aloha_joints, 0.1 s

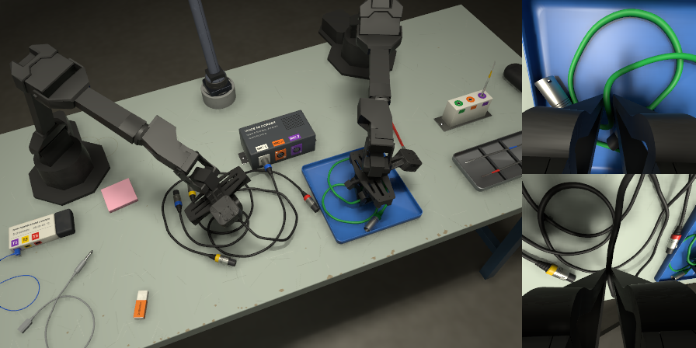R joints 36 21 92 9 45 27, 463 -143 87, 24 32 -91, -11 95 31, 5. L joints 33 47 55 3 75 113, 527 153 22, 1 -7 -100, -99 16 -2, 9. Camera 974 -283 943, -56 22 -80, 45 89 -6
[0.577, 0.825, 0.956, 0.057, 1.312, 1.970, 0.14, 0.636, 0.364, 1.598, 0.166, 0.783, 0.467, 0.07]

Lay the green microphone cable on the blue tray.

[0.576, 0.825, 0.956, 0.057, 1.312, 1.664, 0.57, 0.636, 0.364, 1.598, 0.166, 0.783, 0.467, 0.00]
